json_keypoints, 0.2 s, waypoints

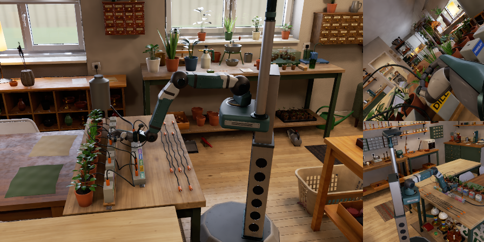R 721 318 122, 50 86 -3, 87 -50 5, 0, tips 18 35 106, 20 49 108, 7 45 63. Base. Camera -10 1789 909, 20 -90 -39, -98 -22 1
{"arm": {"points": [661.3, 214.4, 126.5, 712.8, 323.1, 121.9, 730.1, 313.1, 122.9], "thumb": [17.7, 34.6, 106.2], "index": [19.5, 49.5, 108.3], "middle": [6.8, 44.8, 62.6]}, "base": [0.0, 0.0, 0.000]}

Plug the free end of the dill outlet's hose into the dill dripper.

{"arm": {"points": [660.3, 214.7, 112.1, 711.7, 323.5, 106.7, 729.0, 313.5, 107.7], "thumb": [19.2, 45.2, 99.7], "index": [22.6, 35.8, 97.7], "middle": [6.7, 44.8, 62.7]}, "base": [0.2, 0.0, 0.000]}
